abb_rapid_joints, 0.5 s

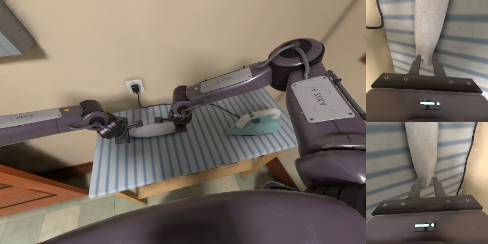R joints 97 22 -120 102 -56 -24 77, 523 -69 51, 42 1 -91, 91 0 42, 31. L joints 94 45 -118 109 -52 -27 59, 522 180 50, 43 0 -90, -90 0 -43, 30. Torso joints 777. Base. Camera 130 -13 628, 57 -12 -81, -20 -98 0
T_ROB_R: MoveAbsJ [96.7,21.8,-119.8,101.6,-56.2,-23.9,77.1], vmax, fine, tool0;
T_ROB_R: g_MoveTo 31.0;
T_ROB_L: MoveAbsJ [94.0,44.5,-117.7,108.7,-52.3,-27.4,58.8], vmax, fine, tool0;
T_ROB_L: g_MoveTo 30.1;
Set_torso [777.1];
Set_base [0.0,0.0,0.0];

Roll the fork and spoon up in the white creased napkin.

T_ROB_R: MoveAbsJ [105.4,36.6,-112.8,111.8,-62.2,-4.4,73.0], vmax, fine, tool0;
T_ROB_R: g_MoveTo 60.3;
T_ROB_L: MoveAbsJ [105.0,57.1,-112.8,115.2,-63.9,-4.4,55.9], vmax, fine, tool0;
T_ROB_L: g_MoveTo 60.1;
Set_torso [778.5];
Set_base [-0.1,-0.1,0.0];
